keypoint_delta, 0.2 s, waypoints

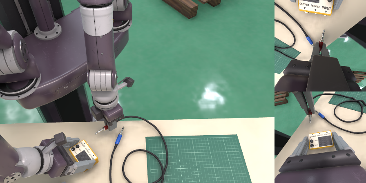R -163 712 337, 58 67 45, 62 -1 -78, 79. L -83 701 431, 1 100 2, -58 -1 82, 12. Base. Camera 749, 0 78 63, 100 0 0

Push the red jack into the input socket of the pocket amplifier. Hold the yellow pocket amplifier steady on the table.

R501508500504503492492504507 L489521498503500488492499508 B500500500
